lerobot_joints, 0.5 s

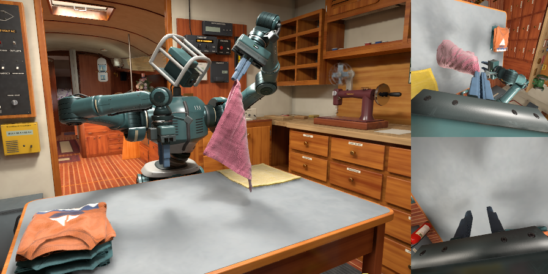R joints 107 47 -91 109 -76 97 -28, 422 -188 940, 1 0 -100, 100 2 1, 34. L joints 118 14 -71 48 121 -100 36, 515 29 1204, 2 -58 -82, -26 -79 55, 2. Torso joints 268. Base. Camera 1293 -437 1165, -90 41 -16, 42 91 -2
{"right_j1.pos": 106.9, "right_j2.pos": 47.0, "right_j3.pos": -91.3, "right_j4.pos": 108.8, "right_j5.pos": -75.9, "right_j6.pos": 96.8, "right_j7.pos": -28.4, "right_grip.pos": 31, "left_j1.pos": 118.1, "left_j2.pos": 14.4, "left_j3.pos": -70.7, "left_j4.pos": 48.3, "left_j5.pos": 120.8, "left_j6.pos": -100.5, "left_j7.pos": 36.5, "left_grip.pos": 2, "t1.pos": 267.8, "forward.pos": 0.0, "left.pos": 0.0, "turn_left.pos": 0.0}

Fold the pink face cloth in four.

{"right_j1.pos": 106.9, "right_j2.pos": 47.0, "right_j3.pos": -91.3, "right_j4.pos": 108.8, "right_j5.pos": -75.9, "right_j6.pos": 96.8, "right_j7.pos": -28.4, "right_grip.pos": 31, "left_j1.pos": 118.0, "left_j2.pos": 14.4, "left_j3.pos": -70.7, "left_j4.pos": 48.3, "left_j5.pos": 120.8, "left_j6.pos": -100.4, "left_j7.pos": 36.5, "left_grip.pos": 4, "t1.pos": 267.8, "forward.pos": -0.1, "left.pos": -0.1, "turn_left.pos": 0.0}
